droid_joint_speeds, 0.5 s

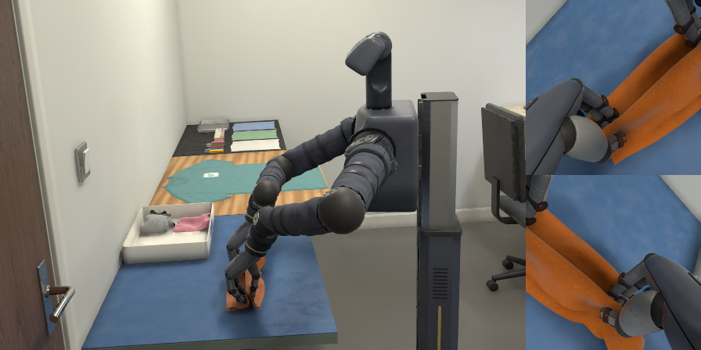R joints 65 0 -88 96 40 -86 76, 417 146 25, -18 -4 -98, 93 33 -19, 2, tips 17 37 124, 20 55 126, 5 53 125, -13 48 122, -28 49 110. L joints 68 83 -95 132 45 -54 65, 383 301 24, -18 -7 -98, -98 0 18, 3, tips 17 -39 123, 21 -58 126, 4 -56 124, -13 -52 122, -28 -54 109. Torso joints 661. Base. Camera 41 1770 748, 18 -95 -26, -98 -18 -6

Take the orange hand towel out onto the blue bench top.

[-0.05, 0.06, -0.15, 0.22, -0.45, 0.03, 0.22, 1.00, 0.000, 0.000, 0.000, 0.000, 0.000, 0.000, 0.000, 0.000, 0.000, 0.000, 0.000, 0.000, 0.000, 0.000, 0.000, -0.18, 0.10, -0.07, 0.13, -0.77, 0.18, 0.46, 1.00, 0.000, 0.000, 0.000, 0.000, 0.000, 0.000, 0.000, 0.000, 0.000, 0.000, 0.000, 0.000, 0.000, 0.000, 0.000, 0.000, 0.000, 0.000, 0.000]
